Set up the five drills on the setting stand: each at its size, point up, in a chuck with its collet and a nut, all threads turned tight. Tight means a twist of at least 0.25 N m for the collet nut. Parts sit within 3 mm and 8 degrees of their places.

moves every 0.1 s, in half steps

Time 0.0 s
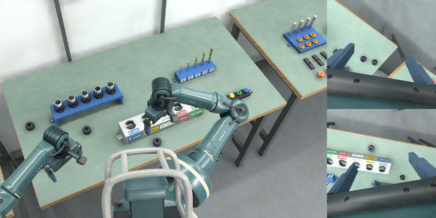C555 R506790438499600500435499424110e574768438 L425799394500600500435500424110e390752328

hold
hold
B501497498
B502493496
B504490495
B505488494
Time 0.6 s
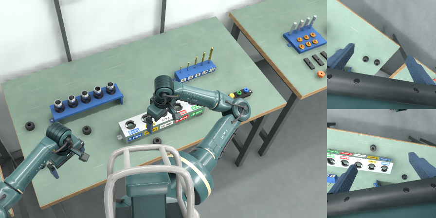C555 R509790441499600500435499424110e576768439 L427799398500600500434500425110e391752332

B506485492
B506481490
B507478488
B508476487
B510474486
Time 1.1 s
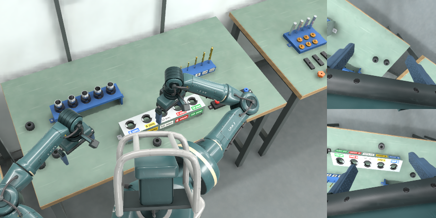C555 R518790452499600500431499427110e585768447 L434799412500600500431500427110e396752346

B510472485
B511470484
B511467483
B512465481
B513464480
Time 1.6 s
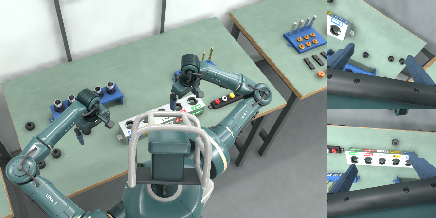C555 R533790467499600500427499432110e599768458 L447799433500600500427500432110e404752369

B513463480
B513462480
B513461479
B514460479
B514460479
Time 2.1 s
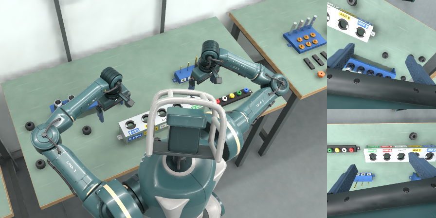C555 R553790485499600500422499438110e618768470 L464799458500600500422500438110e416752397

B514460478
B514460478
B514460479
B514461479
B513462479
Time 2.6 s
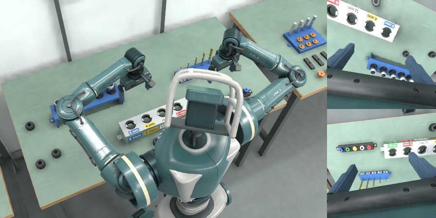C555 R574790501499600500417499444110e638768481 L484799481500600500417500444110e431752424

B513463480
B512464481
B512466482
B511468483
B511470484
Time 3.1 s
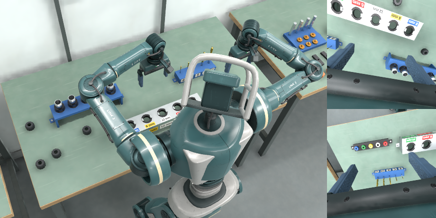C555 R594790514499600500413499450110e656768489 L502799500500600500413500450110e446752448

B510472485
B509474486
B508477488
B507480489
B506483491
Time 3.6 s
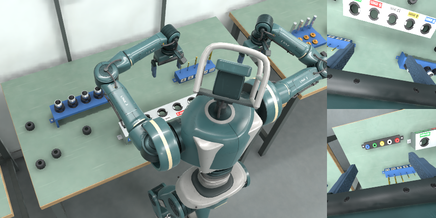C555 R608790522499600500411499454110e670768495 L516799512500600500411500454110e458752463

B505485492
B504488494
B503491495
B502495497
hold
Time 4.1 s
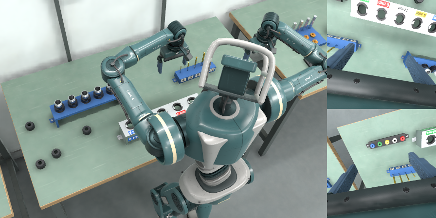C555 R613790525499600500410499456110e676768497 L521799517500600500410500456110e463752470

hold
hold
R500510500e500510500 L500510500e500510500
R500524500e500524500 L500524500e500524500
R500536500e500538500 L500536500e500536500
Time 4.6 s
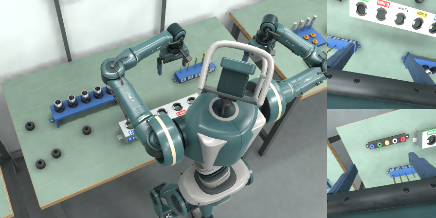C555 R613794524499600500410499456110e676770497 L521802517500600500410500456110e463755470

R500536500e500540500 L500536500e500538500
R500526500e500530500 L500526500e500528500
R500512500e500512500
R500502500 L500502500
hold
hold
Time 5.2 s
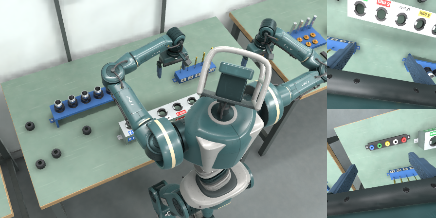C555 R613798524499600500410499456110e675776497 L521807517500600500410500456110e463760470

hold
R486522497500514500460 L473506502500500500460
R472546496500528500460 L445514506500500500460
R462566494500534500460 L422526509500500500460
R459576493500536500460 L414534510500500500460
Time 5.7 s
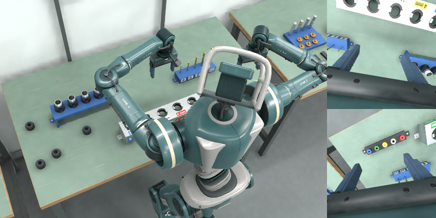C555 R607809524500600500403500475086e674779499 L508811518500600500410500456084e457763466

R457580492500536500460 L412538509500500500461
R457580492500534500460 L412540511
R459580493500534500467 L410540511
R459580493500534500500 L410540511
R459580493502536502500 L410540511
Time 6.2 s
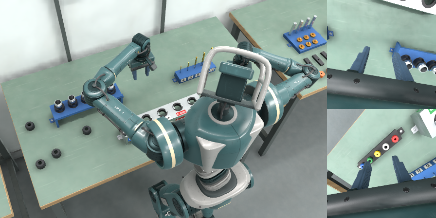C555 R596831522500600500400500507041e668792505 L484821521500600500410500456050e447769457

R459580493502536500500 L410540511
R459580493500534500500 L412540509
R458578495500534500500 L412540509
R462574494502534500500 L412542511
R466568495502534500500 L414542510
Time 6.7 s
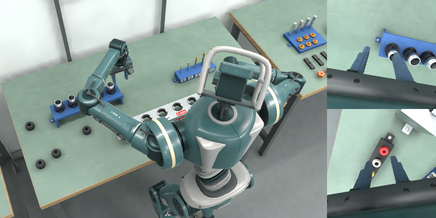C555 R585852521500600500408500539039e659808507 L460832523500600500410500456050e442775451

R479554495500534502500 L428538509
R492538498500532502500 L445532506
R500520500500520500500 L471518504
R502506500500508500500
hold
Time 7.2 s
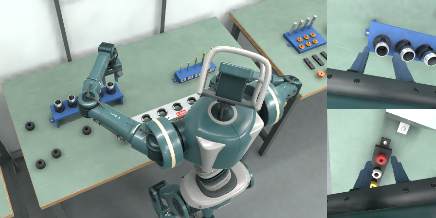C555 R583859520500600500417500556039e657813506 L451838524500600500410500456050e441778450

hold
hold
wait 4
R502510502 L500514502
R503520503 L498528502
R503526503 L498534502
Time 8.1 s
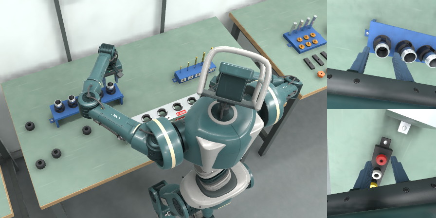C555 R584861521500600500417500556039e657813505 L451841525500600500410500456050e442780450

R502524500500500500477 L498532500
R500518500 L500528498
L500520500500500500472
R500502500 L500512500
L500506500
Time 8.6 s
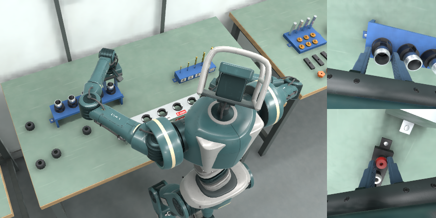C555 R584864521500600500417500556025e657814504 L450847525500600500410500456040e442783451

L500504500
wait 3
L500502500
hold
hold
R500492500 L500486500
R500484500 L500468500500498500500
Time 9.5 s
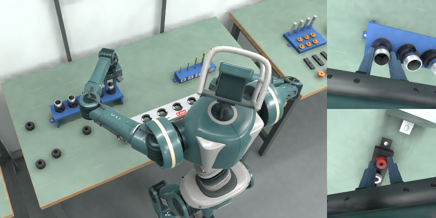C555 R584863521500600499417500556025e657814504 L450846525500600500410500456031e442782451

R500472500 L500446502502486500500e495468495
R499466504 L500430500502472500500
R498458516 L500418500500466500500
R497452530 L506418499500466500500
R497456534 L528428494500466500500
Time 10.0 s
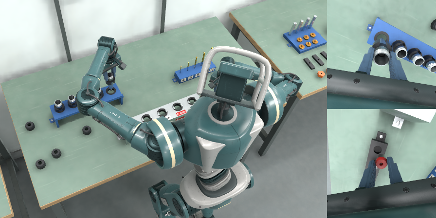C555 R583853525500600500417500556025e656811507 L451827524500600501425500434031e441774450

R497466530 L556442486500464500500
R498480518 L582462479500464500500
L597478477500466500500
R500500500502500500500 L602488473500466500500
L604494474500466498500
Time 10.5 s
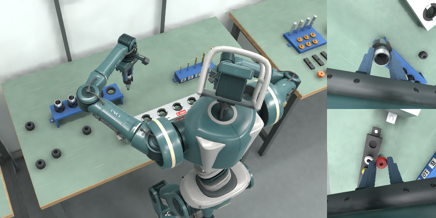C555 R583849528500600500417500556025e655810509 L475820518499600501450500414031e442769451

L604496474498464498500
L604496474498464498500
L602496473500464500500e526486530
L605496472500466500500
L605496472500466500500
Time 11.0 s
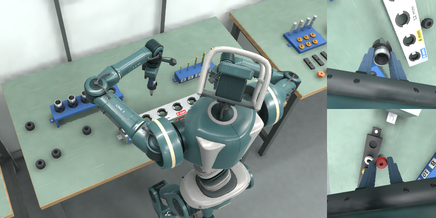C555 R583850528500600500417500556025e655811509 L503820511500600500480500402031e448767458

L604496474500464498500
L602500473500464498500
L600506473500464500500
L587522476498466500500
L570540481498466500500
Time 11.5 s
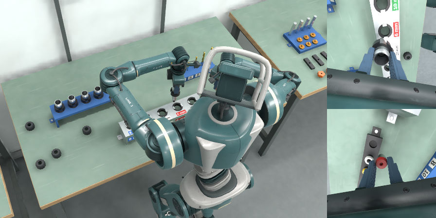C555 R583850528500600500417499556025e655810509 L528823505500600500512500401031e461766469

L539560488500464500500
L513570497500464500500
L500568500500466498500
L500554500500468498500
L500530498500480500500
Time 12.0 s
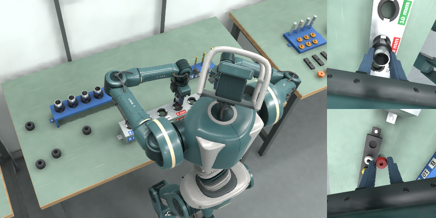C555 R583850528499600500417499556025e655810509 L532840504500600500542499409031e464775473

hold
hold
hold
L500496500500498500500
L498498498
L498508498502498502500
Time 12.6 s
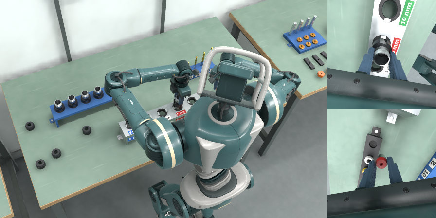C555 R583850528499600500417499556025e655810509 L531841504500600500544500410031e464775473

L500518498
L502514500500500500500
L500504500
R500498500
hold
L500500500
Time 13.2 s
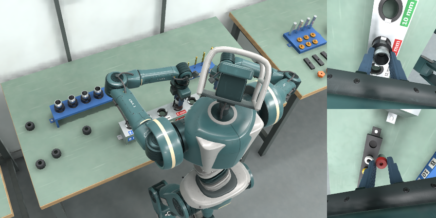C555 R583849528499600500417500556025e655810509 L532844504500600500544500410031e465777473

L500508498
L501514496
L500510502
L499504506
L499506504
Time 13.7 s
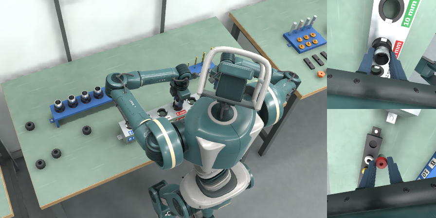C555 R583849528499600500417499556025e655810509 L531846504500600500544500410031e465778473

L500506498
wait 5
L500500498
hold
hold
L500502498500500500510
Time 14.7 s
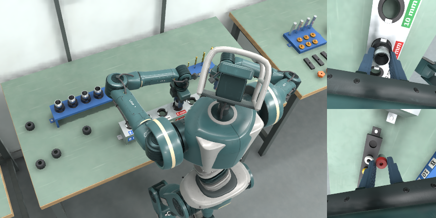C555 R583849528499600500417499556025e655810509 L532847504500600500544500410031e465779473

L500502498500500500508
hold
hold
L500494500500508500506
L500480500500522500500
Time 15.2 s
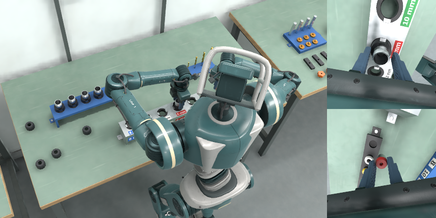C555 R583849528499600500417499556025e655810509 L532847503500600500540500408045e465779473

L500466502500532500500e500474502
L500454502500534500500
R487494493 L483450502500534500505
R463482482e467500528 L452450502500534500500
R437468470e446490548 L421460505500534500500
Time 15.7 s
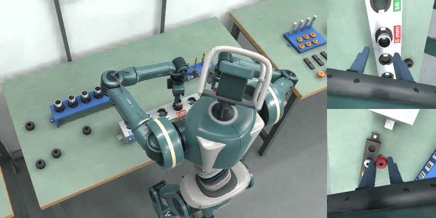C555 R578847526500600500417499556025e652810512 L525834504500600501509501400050e461772470

R420462462e428484558 L400476507500536500500
R411460456e413478561 L392492507498536500500
R411462456e407466559 L390498506500534502500
R411462456498500502500e404456553 L388502508500534502500
R409462457e402448546 L388502508500536500500
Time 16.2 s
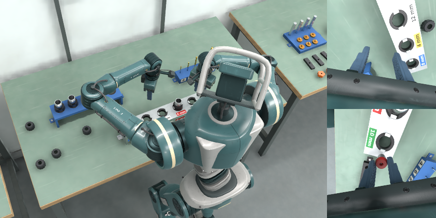C555 R555837514500600500417500556025e629803527 L496833506500600500477500403050e445771455

R410464455e397436539 L388502506500536500500
R410468455e397432528 L390502506500534500500
R419476459e406436516 L390502508500534502500
R432492466e425460506 L388502508500536502500
R456502478 L388502506500536500500
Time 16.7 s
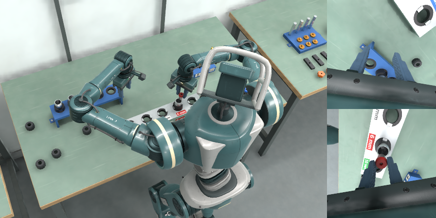C555 R533831504500600500417500556025e603787534 L466833508500600500447500415050e436772441

R479502491 L390500506500536500500
R496500499500500500500 L390500508500536502500
L390502508500534502500
L390504508500534500500
L390506506502536500500
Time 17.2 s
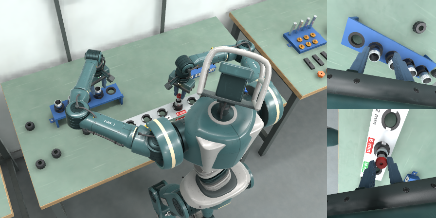C555 R532831503500600500417500556025e600788533 L436834509501600500423500436050e433774435

L402512507502536500500
L423522505500536502500
L452522506500528502500
L479510503
L496502501
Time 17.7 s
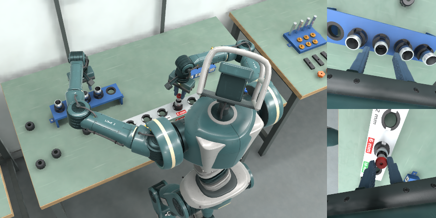C555 R532831503500600500417500556025e601788533 L421837510500600500411500455050e434776437

hold
hold
R500504502 L502522500
R502512502 L504542501500502500500
R502516502 L502548500
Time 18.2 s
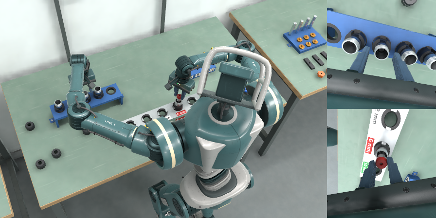C555 R532833503500600500417500556025e601788533 L422843510500600500410500456050e434778437

R500518500 L502538500500500500472
R500528500 L500522500
R500538498 L500510498
R500530500
R500514500
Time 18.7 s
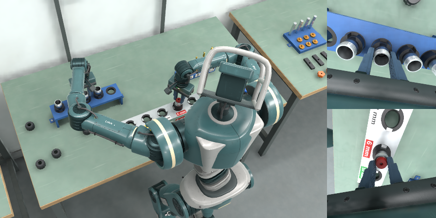C555 R532840504500600500417500556025e601792533 L422847510500600500411500455032e434781437

R500504500 L500502500
hold
hold
R502504500500500500510
R502504500500500500508
hold
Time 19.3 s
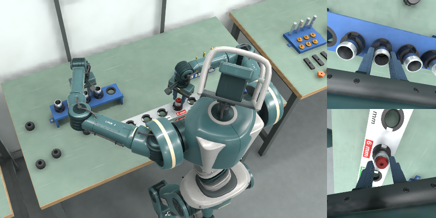C555 R532841504500600500417500556033e602792533 L422847510500600500411500455032e435781437

hold
R498488500500500500506 L500494500
R498468500 L500478500e498482498
R515460505 L500456500502492500500
R546468514 L502438500502480500500
